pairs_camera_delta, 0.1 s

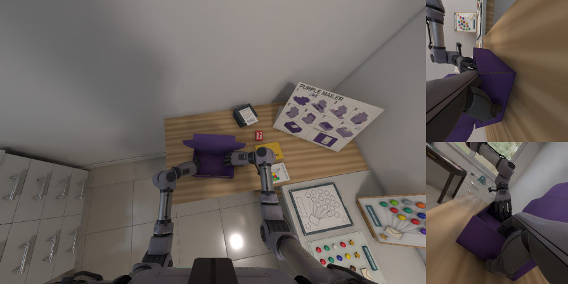R 103 133 834, -33 33 88, -94 -15 -29, 44, tips 15 18 124, 23 78 126, 5 77 126, -13 76 122, -34 76 109. L -119 122 843, 8 -39 92, -99 -12 3, 3, tips 15 -46 122, 22 -65 124, 5 -64 124, -12 -64 121, -32 -64 109. Base. Head 0 69. Camera 856, 0 -36 -93

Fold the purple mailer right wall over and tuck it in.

R: position x=+1 y=+5 z=+6 rotation rx=-0.5 ry=+9.8 rz=-3.8 grip=-2 thumb thumb_x=+0 thumb_y=+0 thumb_z=+0 index index_x=-1 index_y=-1 index_z=+0 middle middle_x=+0 middle_y=-2 middle_z=+0 ring ring_x=+0 ring_y=-1 ring_z=+0 little little_x=+0 little_y=+0 little_z=+0 | L: position x=+1 y=+8 z=+7 rotation rx=+2.7 ry=+0.1 rz=+0.8 grip=-3 thumb thumb_x=+6 thumb_y=-33 thumb_z=-21 index index_x=-1 index_y=+18 index_z=-6 middle middle_x=+0 middle_y=+9 middle_z=-3 ring ring_x=+0 ring_y=+5 ring_z=-2 little little_x=+0 little_y=+0 little_z=+0 | base forward=+0 left=+0 turn_left=+0.0 | head pan=-0.1 tilt=+0.0
